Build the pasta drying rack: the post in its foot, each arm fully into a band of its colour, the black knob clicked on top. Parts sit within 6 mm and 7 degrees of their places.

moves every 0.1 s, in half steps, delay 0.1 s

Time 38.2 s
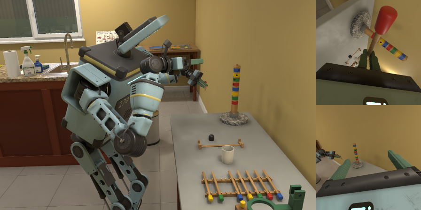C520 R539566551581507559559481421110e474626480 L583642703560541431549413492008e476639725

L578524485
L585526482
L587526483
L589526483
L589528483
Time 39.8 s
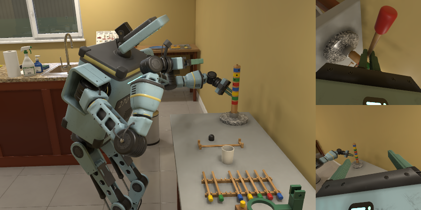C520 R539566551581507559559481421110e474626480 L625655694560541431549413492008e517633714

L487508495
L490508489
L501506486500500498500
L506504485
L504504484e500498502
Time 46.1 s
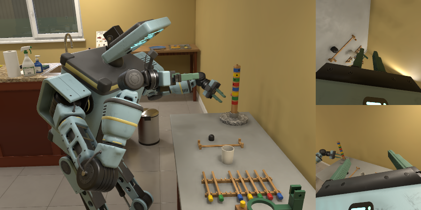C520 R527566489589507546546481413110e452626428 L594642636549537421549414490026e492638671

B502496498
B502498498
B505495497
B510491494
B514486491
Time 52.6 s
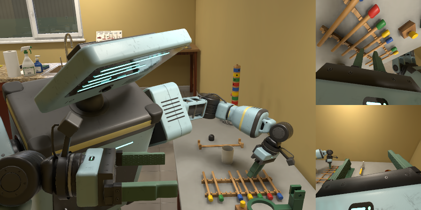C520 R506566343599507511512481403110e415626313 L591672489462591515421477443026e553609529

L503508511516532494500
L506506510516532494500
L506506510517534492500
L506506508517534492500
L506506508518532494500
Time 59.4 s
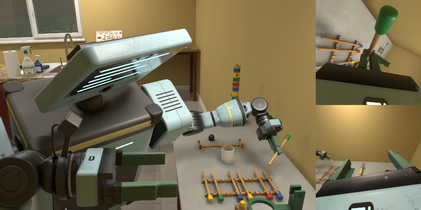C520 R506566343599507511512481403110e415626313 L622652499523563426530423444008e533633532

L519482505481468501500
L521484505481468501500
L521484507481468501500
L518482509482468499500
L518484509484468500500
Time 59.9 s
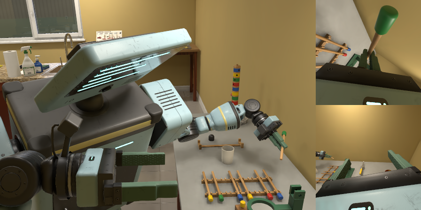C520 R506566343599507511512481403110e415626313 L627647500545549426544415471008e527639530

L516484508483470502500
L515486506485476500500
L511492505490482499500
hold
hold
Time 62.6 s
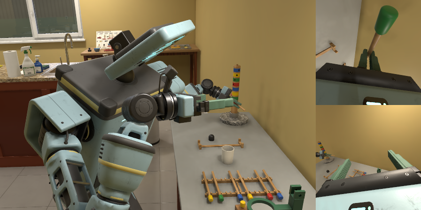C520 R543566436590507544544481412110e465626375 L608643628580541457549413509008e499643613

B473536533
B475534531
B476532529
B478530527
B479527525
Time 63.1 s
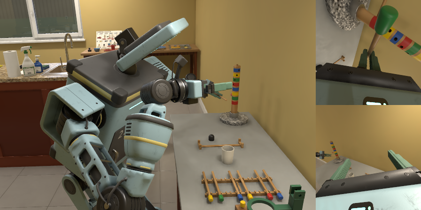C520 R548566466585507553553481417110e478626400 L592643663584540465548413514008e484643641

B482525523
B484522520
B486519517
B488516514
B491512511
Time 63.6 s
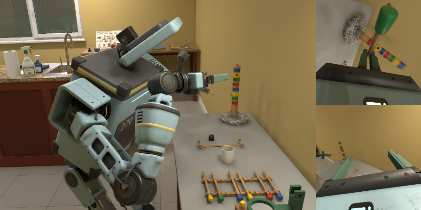C520 R549566489581507559559481422110e484626416 L578643689587540472546413518008e473643657

B494508508
B497505505
hold
hold
hold
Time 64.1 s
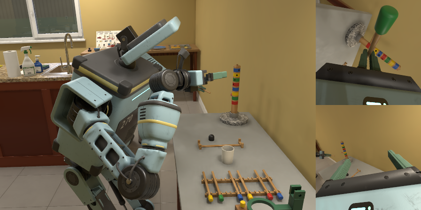C520 R550566492580507560560481422110e486626420 L576643693587541473546413518008e471643661

hold
hold
L526504502
L555506503
L581510504
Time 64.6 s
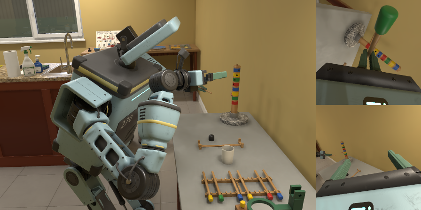C520 R550566492580507560560481422110e485626420 L584644693587540472546413518008e475642662

L596512504500502500500
L604512505
L600512505
L581510504
L559506503500500502500
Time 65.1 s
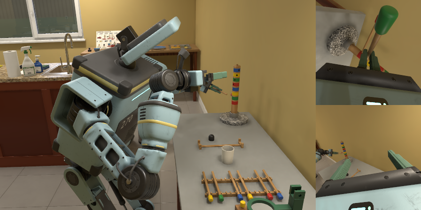C520 R550566492580507560560481422110e485626420 L609647694587540471546413518008e497636665

L530502503
hold
hold
hold
L499506489502500500500
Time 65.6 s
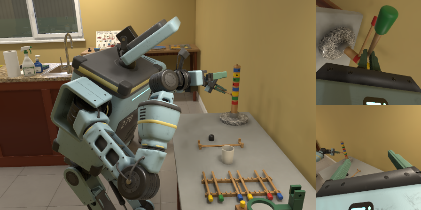C520 R550566492580507560560481422110e485626420 L611647694587541471547414518008e501634665

L497510481502498500500
L500508484
L507504487
L513506489
L513506491
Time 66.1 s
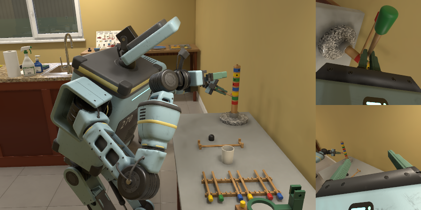C520 R550566492580507560560481422110e485626420 L613650690587541472547414518008e500637664

L507500489
L501498488
L500500492
L501500496
hold
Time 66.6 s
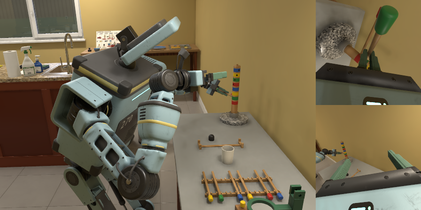C520 R550566492580507560560481422110e485626420 L613649688587541472547413518008e500637664

hold
L502498490502500500500
L507498481
L508498477e495498503
L507498479
L505498487
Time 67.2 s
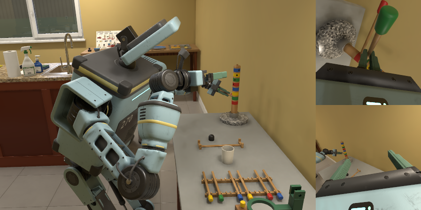C520 R550566492580507560560481422110e485626420 L615649684587542473547413517008e499637664

hold
L500504500496502499500
L500506502493502496500
L499508504489500495500
L499508504491500496518
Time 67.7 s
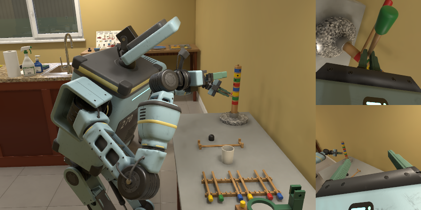C520 R550566492580507560560481422110e485626420 L615650684587539470545413521008e500639663

L498506501494500499500
L500502500
hold
hold
hold
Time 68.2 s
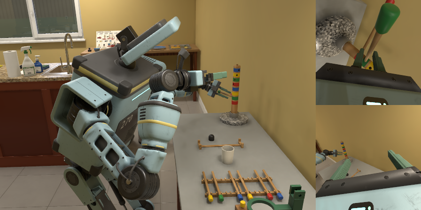C520 R550566492580507560560481422110e485626420 L615651684588537469545414523026e500639662

R500526502495494503500 L482494508
R500556502492488508500 L464484514
R498584501487482511500 L457474514
R497600503484480513500 L464462512
R499610504482478514500 L479442509
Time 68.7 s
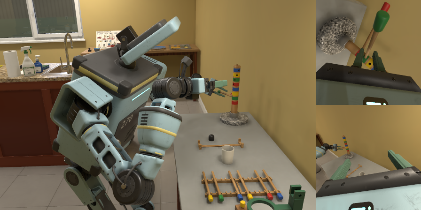C520 R549579492573516567569479430110e478633418 L607646687588537470545414523026e494639664

R499612504482476516500 L493422504
R498612501482476516500 L500414500
R498612501482476516489 L502420499
R498614501482476516500 L502436500
R498612501482476516460 L500456500
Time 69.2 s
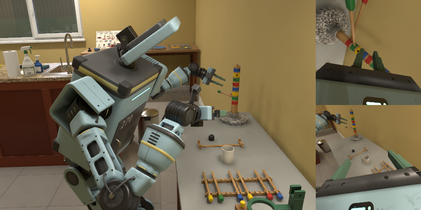C520 R549613493551539577586480453099e470639417 L606625688588537469545414523026e494631668

R496612501482476516460 L500476500
R496610501482478514460
R496610501482478514460
R498610500480476515471
R497610497480476515500
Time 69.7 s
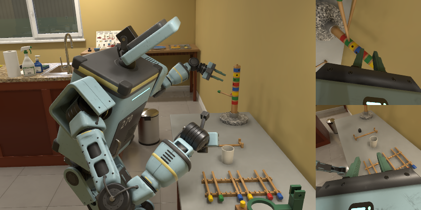C520 R548644493526558577596487477028e470643420 L606622688588537469545414523026e495630669

R497608497482478514500
R497608497482478514500
R497602497482478514500
R497580497485482511500
R499558498490488508500
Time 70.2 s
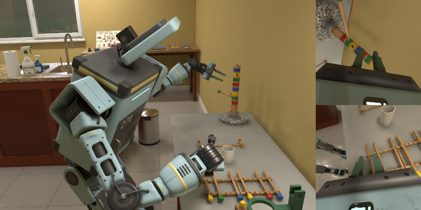C520 R547671493503571570600498498027e475645425 L606622688588537469545414523026e495630669

R500530500495494505500
hold
R500500500
hold
R500502502
R503512511
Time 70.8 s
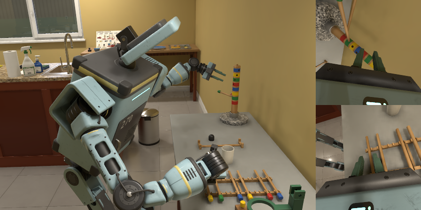C520 R547675493499573568600500501027e476645427 L606622688588537469545414523026e495630669

R505524522
R503530521
R502532515
R502530507
R500528502
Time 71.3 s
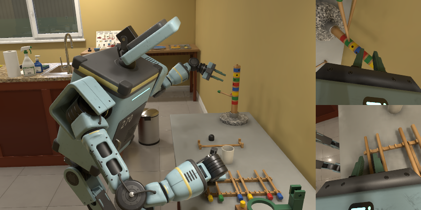C520 R548682497499573568600500501027e477648430 L606622688588537469545414523026e495630669

R500518500
hold
hold
R500500500500500500473
hold
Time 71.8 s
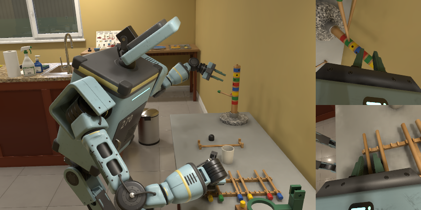C520 R548685497499573568600500501022e476649431 L606622688588537469545414523026e495630669

hold
hold
hold
hold
R499476498e499500498
R498456491501502496500
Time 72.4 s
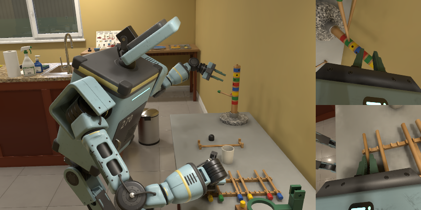C520 R548682497500573569600500500008e476649431 L606622688588537469545414523026e495630669

R493454463503508488500
R485462436507514481500
R475470426512518476500
R472476429517520475500
R476480440520520478500
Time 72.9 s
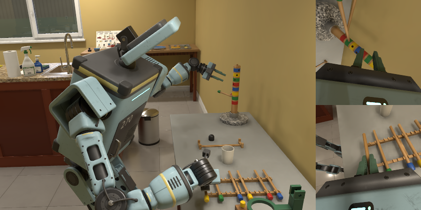C520 R543673480524564573597481484008e458648419 L606622687588537469545414523026e495630669

R477482451524520479500
R481484462527522482500
R485484471528522486500
R489484479529522491500
R495484486529522493500
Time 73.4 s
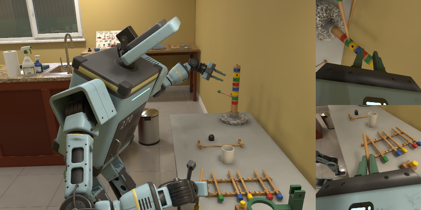C520 R538668471547540579588476459008e437650416 L606622688588537469545414523026e495630669

R500484492531522493500
R505482495532522496500
R511480499532522498500
R514478501531520500500
R518478502531520502500
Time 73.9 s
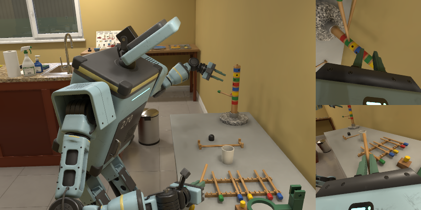C520 R540664470562517576578487439008e428656423 L606622688588537469545414523026e495630669

R522478503532522504500
R524476504532522506500
R525474506530522505500
R529474507530522505500
R532474506529522507500
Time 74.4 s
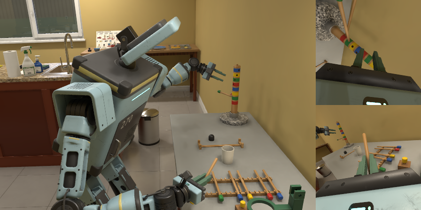C520 R548656471578499563562513423008e427661430 L606622688588537469545414523026e495630669

R533474506531522508500
R533472506529522509500
R535474509528522511500
R535474509527522509500
R527478509523518508500
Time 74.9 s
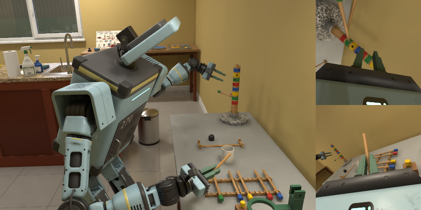C520 R557649474589491545544539419008e433659427 L606622688588537469545414523026e495630669

R518484502517514506500
R514490493513512505500
R515492500513510507500
R522486503515514508500
R532478504520520509500
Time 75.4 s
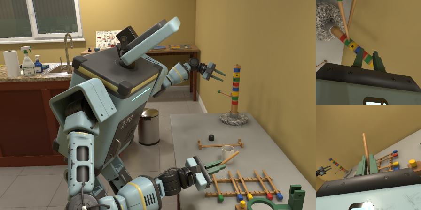C520 R561646474594491534533551420008e445646413 L606622688588537469545414523026e495630669

R535476507526524513500
R535476507525526515500
R535476507523526514500
R535476509525526515500
R535476509525526515500
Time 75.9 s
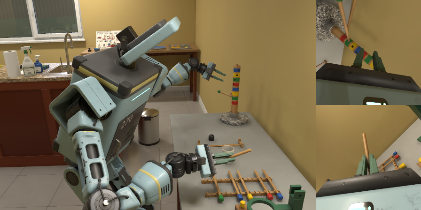C520 R571639476600498509508571430008e460646418 L606622688588537470545414523026e495630669

R533476508523526514500
R531478508521526514500
R529478507521526514500
R529478507523528514500
R529478509521528514500
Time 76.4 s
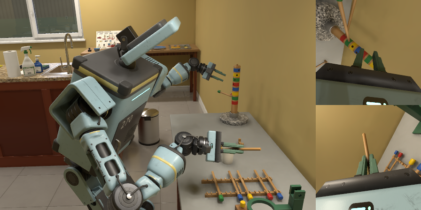C520 R580632479598513484480585451008e476649430 L606622688588537470545414523026e495630669

R526480511521528516500e562496559
R524480510521528516500e561490561
R522482510519528515500
R518482509517528515500
R514484510516524512500
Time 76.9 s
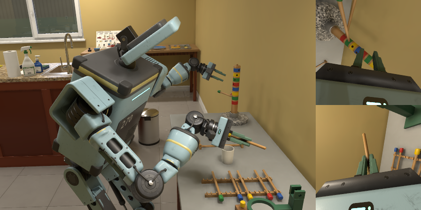C520 R586628481589530465460587472008e492646447 L606622688588537470545414523026e495630669

R511488507512518509500
R507494504507512506500
hold
R500500500
hold
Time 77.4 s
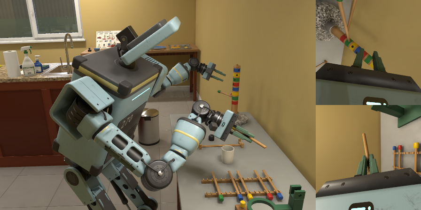C520 R587626482584536459454587482008e497644454 L606622688588537469545414523026e495630669

hold
R500500500502500500500
B499503502
B499506504
B498509505
B497511507
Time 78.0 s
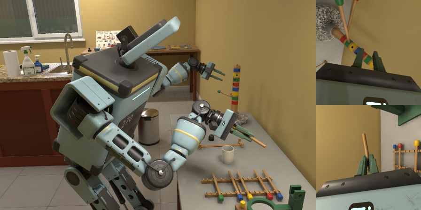C520 R589626487584537460454587482008e498644457 L604622692588537471545414524026e494630671

B496514508
B495517510
B494519512
B494522514
B493524515
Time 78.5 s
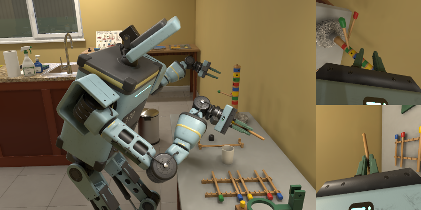C520 R591626502586537464454587480008e502644469 L599622708589537474544414525026e489630683

B493526516
B492528517
B491530518
B491532519
B490534520
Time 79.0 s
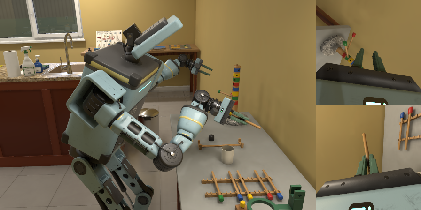C520 R595626531588537470456587477008e509644489 L588622737591537481542414528026e481630702

B490535522
B490536522
B489537523
B489538523
B489539524
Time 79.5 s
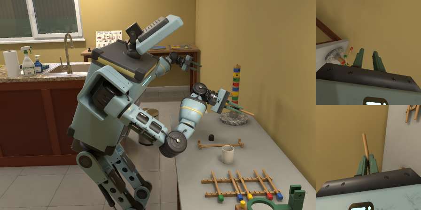C520 R598626561590537477458587473008e514644515 L574622766592537488539414532026e469630725

B488539524
B488540524
B488540524
B489539524
B489539524
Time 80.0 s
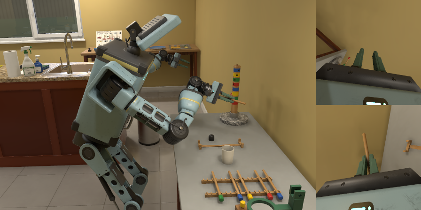C520 R597626598592537485460587469008e518644544 L555622799593537496536414535026e454630749

B489538524
B489537523
B489537522
B489536521
B490534521
